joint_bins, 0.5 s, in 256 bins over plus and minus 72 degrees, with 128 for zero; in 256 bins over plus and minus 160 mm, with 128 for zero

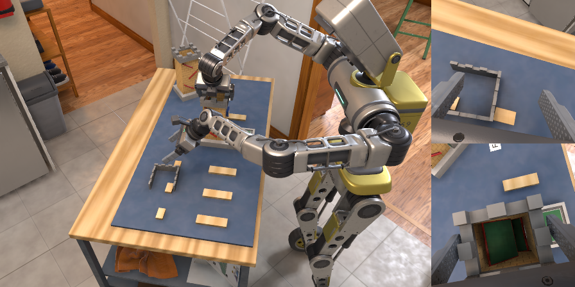R joints 115 19 -117 78 105 -104 -26, 486 -190 217, -11 -46 -88, -97 24 0, 106. L joints 87 6 -100 65 -129 54 65, 659 -20 119, 70 -12 -70, -17 -98 -1, 95. Torso joints 479. Base. Camera 553 884 1001, -4 -72 -69, -100 7 0

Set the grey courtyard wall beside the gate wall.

129 127 129 126 129 126 127 254 125 128 127 128 125 126 130 142 128 128 128 128
